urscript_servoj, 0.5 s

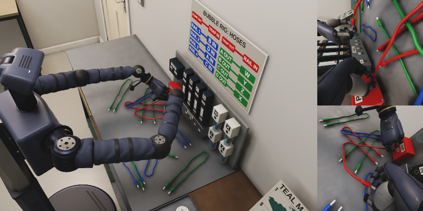R joints 81 35 -86 71 98 -69 -16, 600 -161 69, -28 -12 -95, 57 78 -26, 0, tips 19 36 106, 19 56 108, 7 45 63, -10 43 56, -22 42 51. L joints 68 8 -64 42 100 -45 -113, 746 -18 50, 69 -21 -69, 29 96 0, 0, tips 18 -40 123, 17 -57 125, 6 -45 63, -11 -42 56, -22 -42 51. Torso joints 673. Base. Camera -78 -871 1157, 47 53 -71, 75 -66 0
servoj([1.4217, 0.6087, -1.4927, 1.2476, 1.7047, -1.2007, -0.2803]) # right
rq_move(255) # right
set_thumb([0.019, 0.036, 0.106]) # right
set_index([0.019, 0.056, 0.108]) # right
set_middle([0.007, 0.045, 0.063]) # right
set_ring([-0.010, 0.043, 0.056]) # right
set_little([-0.022, 0.042, 0.051]) # right
servoj([1.1783, 0.1448, -1.1122, 0.7340, 1.7485, -0.7806, -1.9659]) # left
rq_move(255) # left
set_thumb([0.018, -0.040, 0.123]) # left
set_index([0.017, -0.057, 0.125]) # left
set_middle([0.006, -0.045, 0.063]) # left
set_ring([-0.011, -0.042, 0.056]) # left
set_little([-0.022, -0.042, 0.051]) # left
set_torso([0.673])
set_base([0.000, 0.000, 0.0000])

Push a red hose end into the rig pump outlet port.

servoj([1.4185, 0.5995, -1.4917, 1.2260, 1.7097, -1.2032, -0.2941]) # right
set_thumb([0.020, 0.050, 0.099]) # right
set_index([0.022, 0.041, 0.097]) # right
set_middle([0.006, 0.045, 0.063]) # right
set_ring([-0.011, 0.042, 0.056]) # right
set_little([-0.022, 0.041, 0.051]) # right
servoj([1.1956, 0.1010, -1.0838, 0.6321, 1.7693, -0.7843, -2.0393]) # left
set_thumb([0.020, -0.076, 0.102]) # left
set_index([0.024, -0.020, 0.102]) # left
set_ring([-0.010, -0.042, 0.056]) # left
set_little([-0.021, -0.041, 0.052]) # left
set_base([0.000, 0.000, -0.0003])
